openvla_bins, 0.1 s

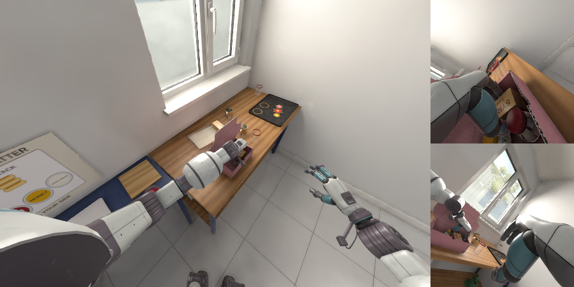R 425 166 633, -13 -8 99, -24 -97 -11, 74, tips 21 11 153, 30 105 155, 6 105 154. L 148 51 973, -7 37 93, -64 70 -33, 52, tips 21 -19 153, 30 -90 155, 6 -91 155. Base. Head 11 48. Camera 803, 0 -67 -75

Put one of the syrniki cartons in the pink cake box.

134 122 130 125 128 115 159 128 128 128 128 128 128 128 128 128 128 128 128 128 128 128 112 128 128 128 128 128 128 128 128 128 128 128 128 128 128
